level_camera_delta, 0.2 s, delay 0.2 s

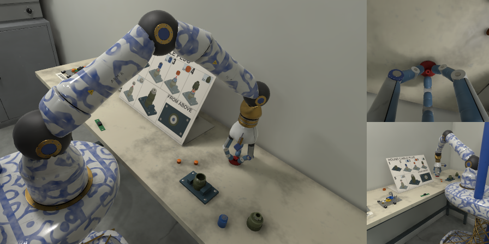R 236 588 602, -1 100 0, -58 -1 82, 20, tips 0 -18 147, 16 9 147, -16 9 147. Base. Camera 612, 5 60 80, 100 -9 0

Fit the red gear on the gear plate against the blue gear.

R500507500500500500498t500503500i498499500m502499500 B500500500
